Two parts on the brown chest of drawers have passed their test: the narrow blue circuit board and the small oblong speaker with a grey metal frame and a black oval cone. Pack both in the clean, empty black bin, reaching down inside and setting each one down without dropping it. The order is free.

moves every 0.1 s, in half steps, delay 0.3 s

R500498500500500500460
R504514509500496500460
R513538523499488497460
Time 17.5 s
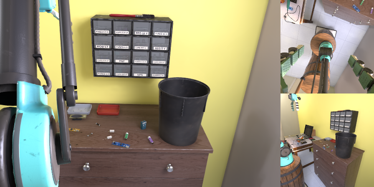C525 R434546393500600500599500514116

R521558538498482495460
R524572549498478495460
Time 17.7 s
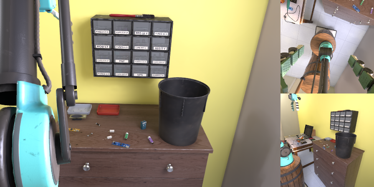C525 R434547394500600500599500515115

R528580555499476493460
R528582555497476492460
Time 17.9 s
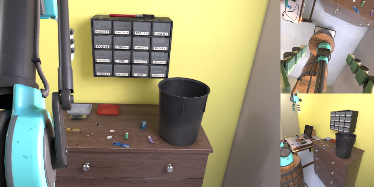C525 R437554398501600499598499521094

R528582555497476494460
R528582555497476494473
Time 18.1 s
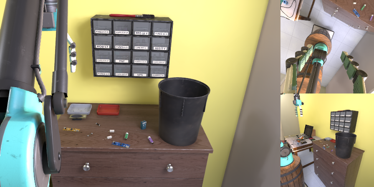C525 R440563404504600499595497530065

R528582555497476492500
R528582555499476493500
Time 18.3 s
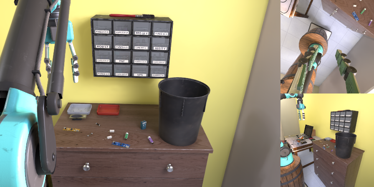C525 R443572411506600497592495539036

R528580555498476495500
R528580555497476494500
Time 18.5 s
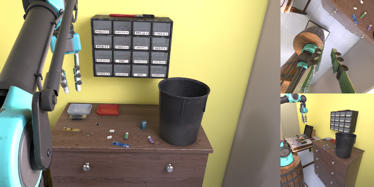C525 R446582417509600497588494547023

R528582555495476493500
R528582555497476494500
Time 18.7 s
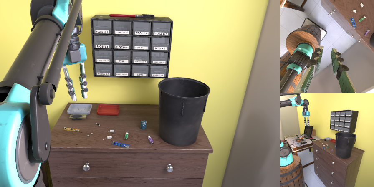C525 R449591423511599496583493555023

R528580555497476494500
R528580555494476495500
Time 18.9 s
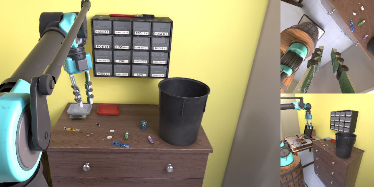C525 R452601429514599495577492563023

R526582554494476495500
R528582555496476495500
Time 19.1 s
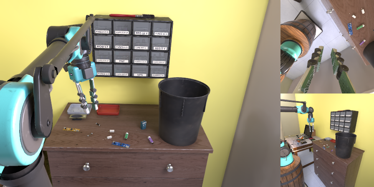C525 R455610435516599495571492570023

R528580555496476495500
R528580555494478495500
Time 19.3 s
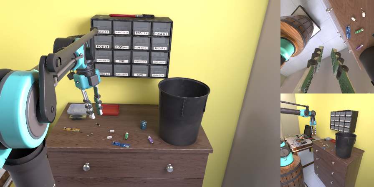C525 R458619441519598494564493576023

R527582552494478495500
R527582552494476495500
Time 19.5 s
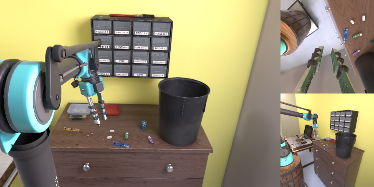C525 R462629447521598494557493582023

R527582552494476495500
R524584553494476495500
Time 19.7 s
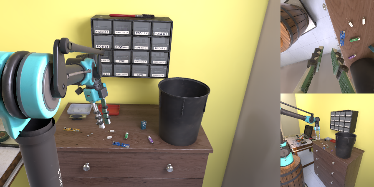C525 R465638453523597493550495587023

R522576548493478496500
R519564537493482496500
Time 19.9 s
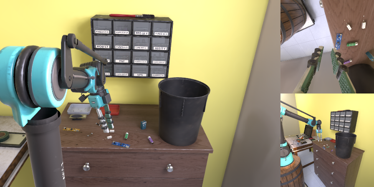C525 R468648459526596492541496591023

R513542523496488498500
R504514509
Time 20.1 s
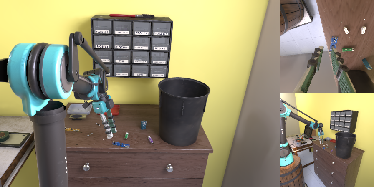C525 R470657465528596491533499594023

hold
hold
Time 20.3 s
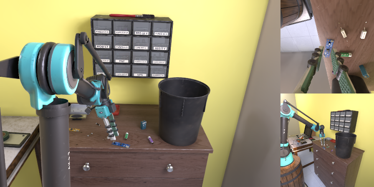C525 R472662468529595491528500596023

hold
hold
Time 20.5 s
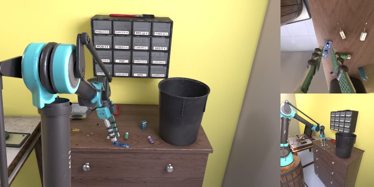C525 R472662468529595491528500596023

hold
R499496497
hold
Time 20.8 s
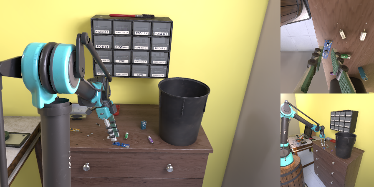C525 R472662468529595491528500596023

R499496497
R498496499
hold
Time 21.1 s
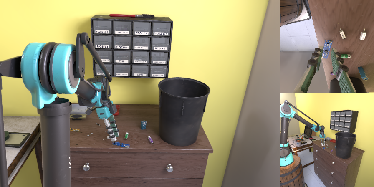C525 R472662468529595491528500596023

R501500498
R502514496
R505526496
R505524496
